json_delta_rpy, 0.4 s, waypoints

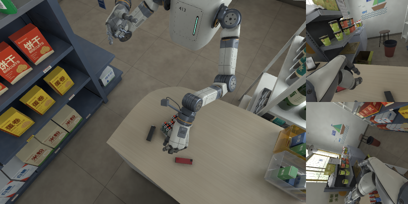R 429 -110 393, 46 88 10, 83 -39 -40, 72, tips 15 -12 123, 15 106 124, 6 43 74, -10 40 66, -21 39 60. L 632 213 98, 34 -26 -91, -86 -48 -18, 1, tips 15 -34 125, 16 -57 127, 6 -43 72, -10 -40 64, -21 -39 58. Camera 801 283 833, -38 -28 -88, -55 83 -2

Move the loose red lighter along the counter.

{"right": {"position": {"x": 0.0, "y": 0.1, "z": 0.1}, "thumb": {"thumb_x": -0.2, "thumb_y": 0.3, "thumb_z": 0.1}, "index": {"index_x": 0.2, "index_y": 0.1, "index_z": 0.4}, "middle": {"middle_x": 0.0, "middle_y": 0.0, "middle_z": -0.1}, "ring": {"ring_x": 0.0, "ring_y": 0.0, "ring_z": -0.2}, "little": {"little_x": 0.2, "little_y": 0.1, "little_z": 0.1}}, "left": {"position": {"x": -2.1, "y": 9.3, "z": 14.4}, "rotation": {"roll": -0.2, "pitch": 0.4, "yaw": 0.0}, "grip": 0.26, "thumb": {"thumb_x": 0.0, "thumb_y": 15.1, "thumb_z": -0.1}, "index": {"index_x": -0.7, "index_y": -17.1, "index_z": -1.1}, "middle": {"middle_x": 0.3, "middle_y": 0.0, "middle_z": 2.1}, "ring": {"ring_x": 0.0, "ring_y": 0.0, "ring_z": 1.5}, "little": {"little_x": -0.4, "little_y": 0.0, "little_z": 1.7}}}
